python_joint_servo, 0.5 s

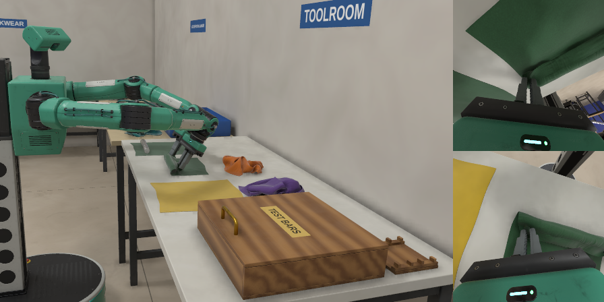R joints 95 42 -103 79 114 -104 13, 589 -302 883, -49 4 -87, -34 91 23, 8. L joints 98 -7 -115 50 -45 96 7, 599 -88 881, -50 3 -87, -61 -72 32, 8. Torso joints 543. Base. Camera 200 -1978 1378, 32 92 -24, 95 -32 4
right.servo_j([1.652, 0.741, -1.795, 1.378, 1.995, -1.809, 0.225])
right.gripper.move(0.008)
left.servo_j([1.707, -0.125, -2.006, 0.868, -0.782, 1.673, 0.115])
left.gripper.move(0.008)
torso.move(0.543)
base.move(0.000, 0.000, 0.000)

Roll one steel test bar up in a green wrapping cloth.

right.servo_j([1.651, 0.739, -1.795, 1.375, 1.996, -1.810, 0.224])
right.gripper.move(0.018)
left.servo_j([1.706, -0.126, -2.006, 0.865, -0.782, 1.675, 0.114])
left.gripper.move(0.018)
